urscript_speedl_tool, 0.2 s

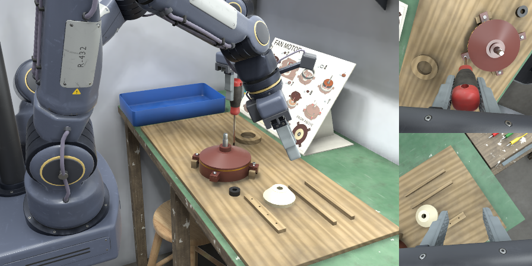R 173 344 712, 44 90 -3, -8 0 -100, 52. L 95 362 1072, 0 100 1, -73 1 -69, 33. Base. Camera 568, 0 41 91, 100 0 0

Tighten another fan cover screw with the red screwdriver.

speedl(in_tool([0.000, 0.000, 0.000, 0.00, 0.00, 0.00]), a=5) # right
rq_move(135) # right
speedl(in_tool([0.000, 0.000, 0.000, 0.00, 0.01, 0.11]), a=5) # left
rq_move(253) # left
set_base([0.000, 0.000, 0.00])
